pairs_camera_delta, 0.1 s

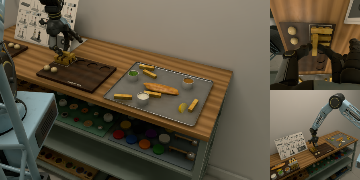R -367 -202 1349, 2 78 63, 45 -57 69, 14, tips 0 -20 176, 30 114 166, 0 17 178, -30 114 166. Camera 1600, 1 -80 -60

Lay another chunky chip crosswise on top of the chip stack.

position x=-15 y=+8 z=+11 rotation rx=+0.3 ry=-1.0 rz=-0.3 grip=-13 thumb thumb_x=+0 thumb_y=+3 thumb_z=-1 index index_x=+0 index_y=+0 index_z=+0 middle middle_x=+0 middle_y=-5 middle_z=-1 ring ring_x=+0 ring_y=+0 ring_z=+0
